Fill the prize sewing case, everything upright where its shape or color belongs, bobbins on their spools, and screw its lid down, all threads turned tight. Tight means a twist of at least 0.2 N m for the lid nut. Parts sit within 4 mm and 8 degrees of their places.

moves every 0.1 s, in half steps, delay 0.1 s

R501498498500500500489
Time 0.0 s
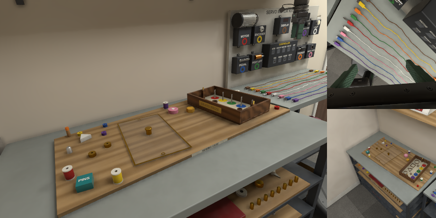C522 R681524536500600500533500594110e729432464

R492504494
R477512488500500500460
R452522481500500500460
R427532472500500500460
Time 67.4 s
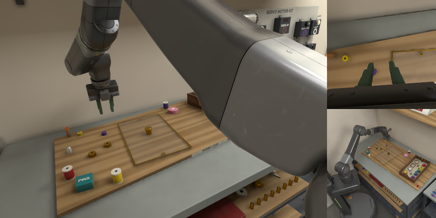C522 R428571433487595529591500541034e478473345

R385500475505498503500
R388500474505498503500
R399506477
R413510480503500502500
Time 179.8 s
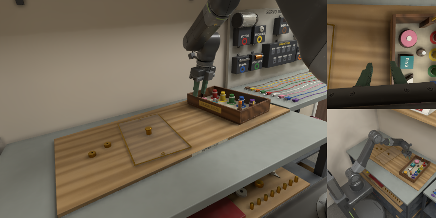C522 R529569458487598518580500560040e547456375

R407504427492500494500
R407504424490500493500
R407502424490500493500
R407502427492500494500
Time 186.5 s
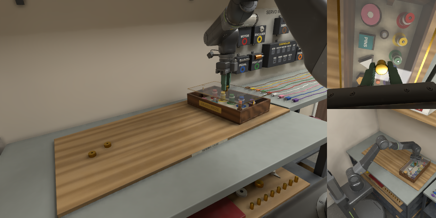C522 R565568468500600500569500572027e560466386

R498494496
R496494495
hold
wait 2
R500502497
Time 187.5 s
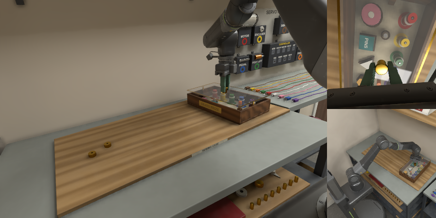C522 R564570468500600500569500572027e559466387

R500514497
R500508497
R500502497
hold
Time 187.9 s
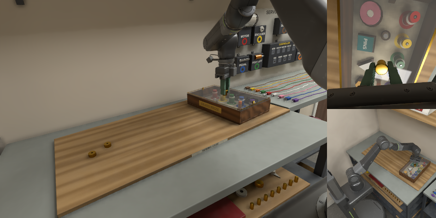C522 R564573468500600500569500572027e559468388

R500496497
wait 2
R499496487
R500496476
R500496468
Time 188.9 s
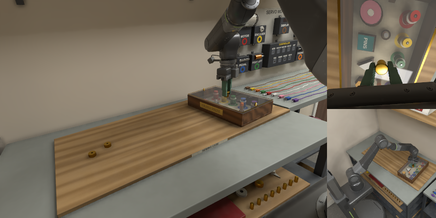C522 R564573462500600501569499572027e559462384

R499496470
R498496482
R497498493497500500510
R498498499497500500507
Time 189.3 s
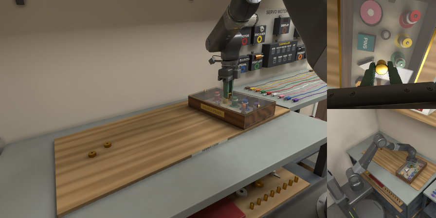C522 R564573457500600501569499572027e559460382

hold
R498498499500500500500
hold
R500498497
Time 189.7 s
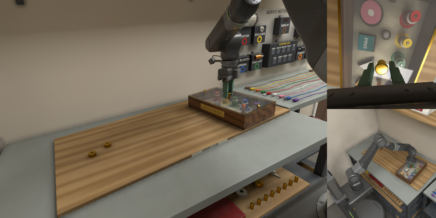C522 R564573457500600500569500572034e559460382

hold
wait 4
R500480497
R498462496
R492450494500498500500
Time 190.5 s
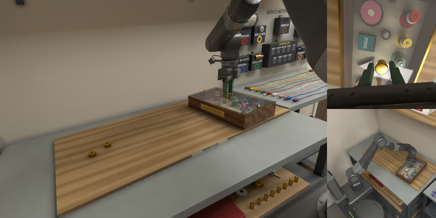C522 R564572457500600500569500572034e559460382

R482448487500496500503
R462458478500490500500
R438474466500482500505
R417492455500476500500
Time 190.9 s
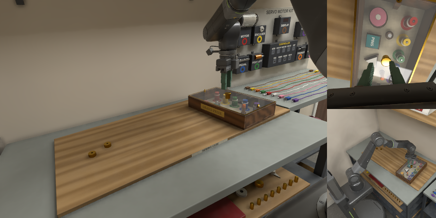C522 R560562455500600500566500575037e558454376

R403500446500474500500
R397506441500472500500
R396508443500470500500
R394508442500470500500
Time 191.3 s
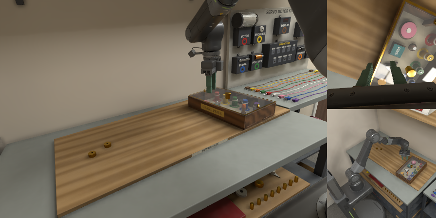C522 R539562445500600500550500586039e548450369

R394508442499472502500
R394508442499472502500
R396508443500470500500
R396508443500470500500
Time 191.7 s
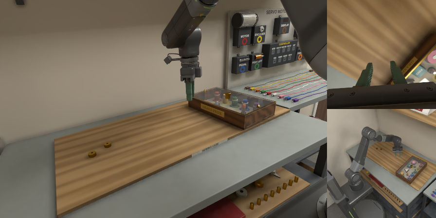C522 R516564433500600500530500595039e537448363

R397508441499470502500
R396508443500470503500
R396508443502472501500
R396508443500472500500
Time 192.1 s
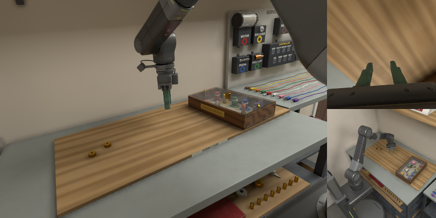C522 R493566421500600500507500600039e525449356

R396508443499470502500
R399508442499470502500
R399508442499472502500
R396508443500472500500
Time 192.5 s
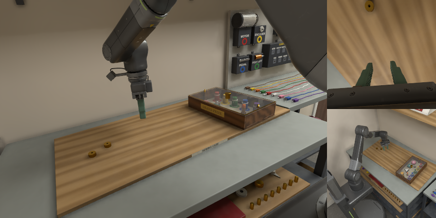C522 R469568409500600500485500599039e514453350

R396508443500470500500
R396508443500470503500
R399508445500472503500
R408512449499474502500
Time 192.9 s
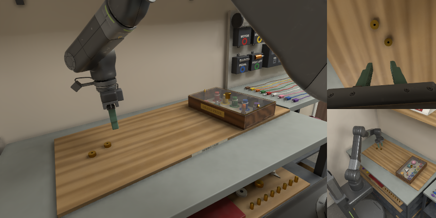C522 R446570397500600500464500593039e501460343

R423516457499476502500
R451520472500484500500
R479520485
R495512494
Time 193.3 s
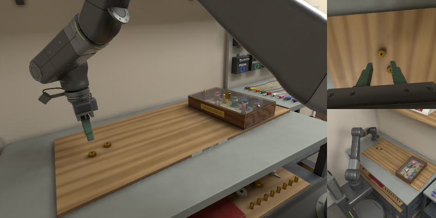C522 R429574388501600500449500586039e492468339

R500502500500500503500
hold
hold
hold
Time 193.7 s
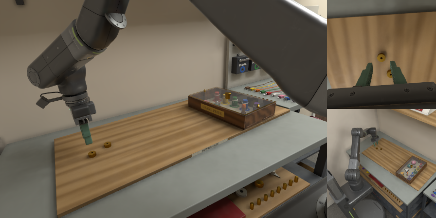C522 R428576388500600500448500585039e491470339

hold
R506498499
R507498500
hold
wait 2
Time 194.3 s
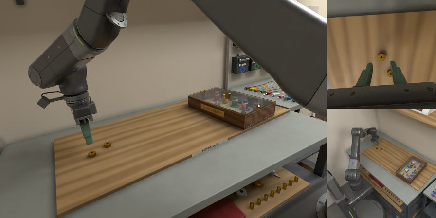C522 R428576388500600500448500585039e491469339

R503510500500500500497
R503526500
R500546500
R501556498
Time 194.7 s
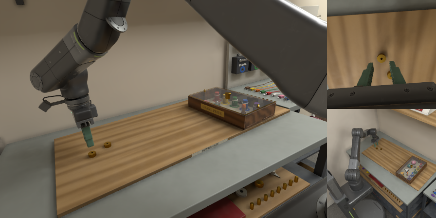C522 R428580388500600500448500585036e490471339

R503548500
R503532500
R503516500
R503508500
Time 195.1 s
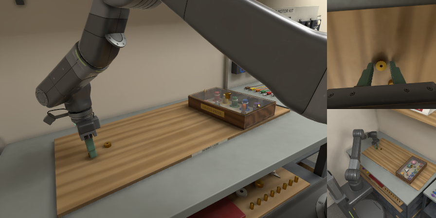C522 R428590388500600500448500585036e487476341

hold
hold
R501496498500500500481
hold
hold
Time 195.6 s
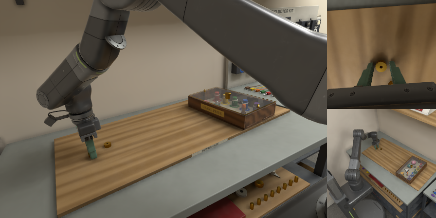C522 R428591388500600500448500586036e487477341

R503498500
hold
hold
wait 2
R506486499
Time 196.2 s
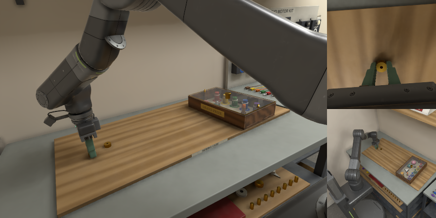C522 R428590388500600500448500585022e487477341

R512474501
R536470508500496500500
R564472516500494500500
R591474523500492500500
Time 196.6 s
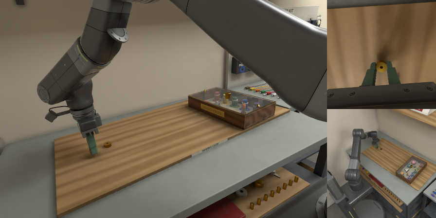C522 R431587389500600500447500585022e490473341

R609478526500490500500
R615482528500488500500
R615484528500488500500
R617484529500488500500
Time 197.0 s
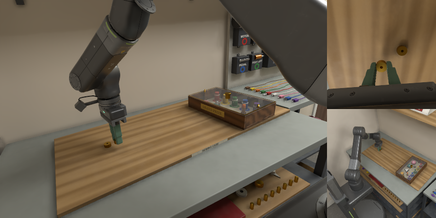C522 R453582394500600500441500581022e501461345

R617484529500490500500
R617484529501490498500
R617484529501488498500
R615482528500488500500
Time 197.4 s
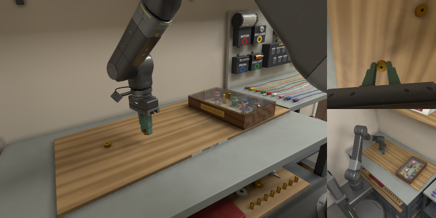C522 R478579400500600500434500576022e514452349

R615482528498490499500
R617484529500490497500
R617484529501490498500
R615484528500488500500
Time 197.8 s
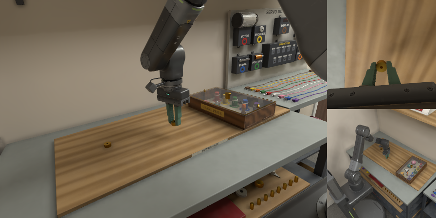C522 R504576406500600499428500570022e528446353

R615484528500488500500
R614484530501490498500
R615484528501490498500
R615482528501488498500
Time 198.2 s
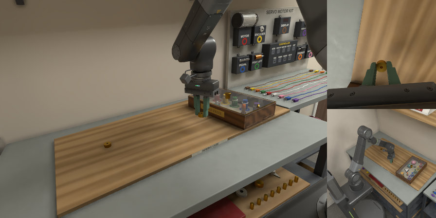C522 R529573412500600500423500563022e542442356

R615484528500488500500
R615484528500490500500
R614484530501490498500
R614484530501488498500
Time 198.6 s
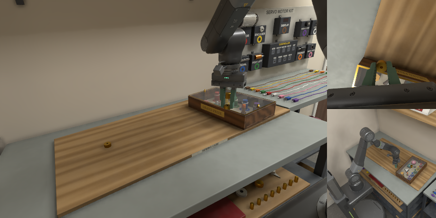C522 R554569419499600500418500557022e555440359

R611486527501490498500
R597492522501492498500
R578500519500492500500
R545512510
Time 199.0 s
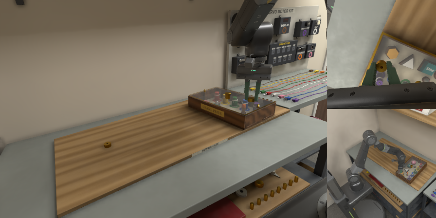C522 R578567425500600500413500550022e567441362

R518518503501498498500
R503512500
hold
hold
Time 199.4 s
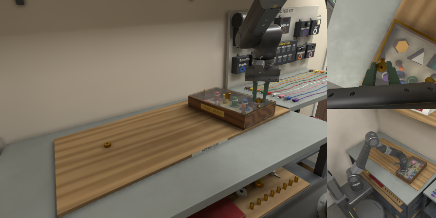C522 R584570426500600500412500548022e570443365

R500498497
hold
hold
R498498496
R495500497
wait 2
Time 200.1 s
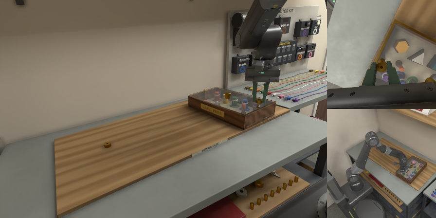C522 R584570426500600500412500548022e570443365

hold
R501504496
R500512497
R500518497
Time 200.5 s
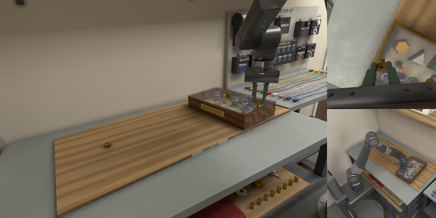C522 R584571426500600500412500548022e570443365

R500516497
R500508497
hold
hold
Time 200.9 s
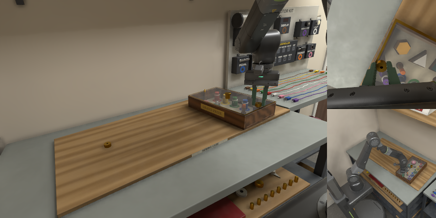C522 R584574426500600500412500548022e570444367

R500504497500544500500
R500504497500586500500
R500504497500602500500
R500504497500604500500
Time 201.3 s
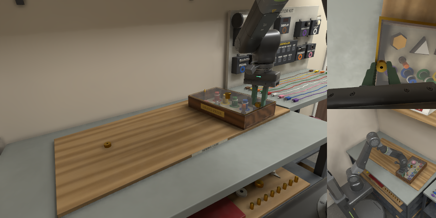C522 R584574426500600500438500579022e570444367

R500504497500606500500
R500504497500606500500
R500504497500606500500
R500504497500606500500
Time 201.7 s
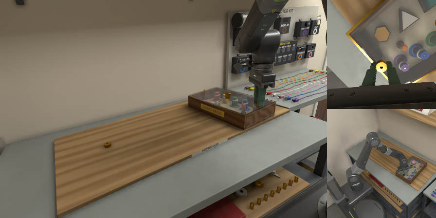C522 R584574426500600500512500599022e570444367

R500504497500604500500
R500504497500604500500
R500504497500606500500
R500504497500606500500
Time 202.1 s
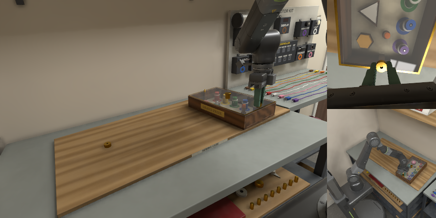C522 R584574426500600500578500562022e570445367

R500504497500604500500
R500504497500604500500
R500504497500606500500
R500504497500606500500
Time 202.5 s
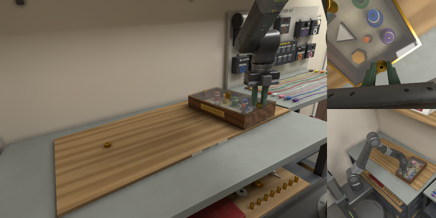C522 R584574426500600500599500489022e570445367

R500504497500606500500
R500504497500606500500
R500504497500604500500
R500504497500604500500
